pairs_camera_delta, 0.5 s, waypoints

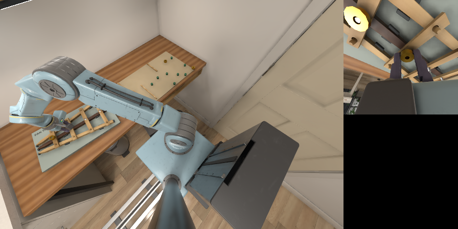R -583 84 636, 0 44 90, -6 -90 44, 25. Base. Camera 1546, 0 -44 -90

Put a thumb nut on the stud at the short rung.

position x=-13 y=-6 z=+3 rotation rx=-0.5 ry=+29.4 rz=+60.0 grip=-25 | base forward=+0 left=+0 turn_left=+0.0
